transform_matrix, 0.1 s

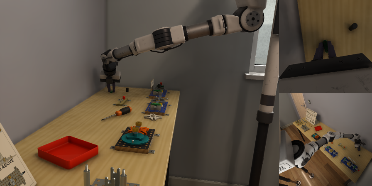R 935 -15 16, 18 -41 -89, -92 -39 0, 16. Base. Camera 108 1233 350, 45 -87 -23, -89 -46 3
matrix: 0.352 -0.919 0.178 0.935 -0.821 -0.395 -0.412 -0.015 0.449 -0.001 -0.893 0.016; gripper: 0.016
base: 0.000 0.000 0.000

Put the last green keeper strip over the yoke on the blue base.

matrix: 0.353 -0.918 0.179 0.935 -0.821 -0.396 -0.411 -0.015 0.448 -0.002 -0.894 0.016; gripper: 0.000
